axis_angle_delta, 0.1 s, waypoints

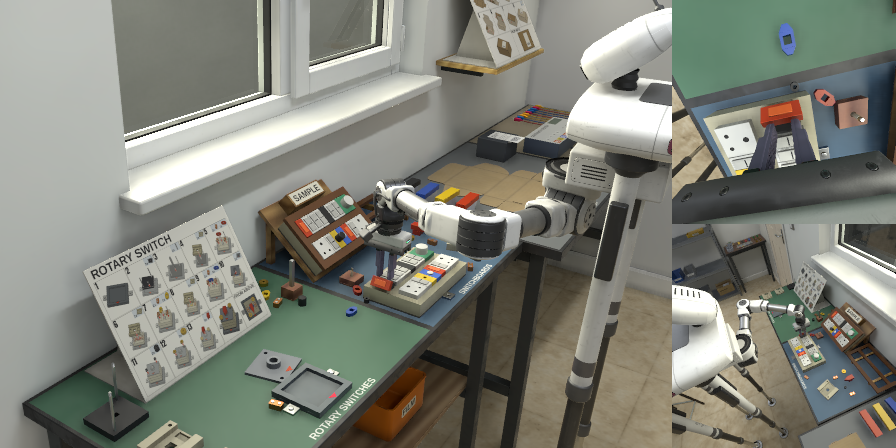R 632 140 77, 1 1 -100, 100 -7 1, 21. Base. Camera -41 1643 971, 43 -80 -42, -87 -49 3

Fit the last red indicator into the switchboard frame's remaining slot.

position: 0.1 0.1 -1.6; rotation: -0.78 0.46 -0.43 1.0
base: 0.0 0.0 0.0
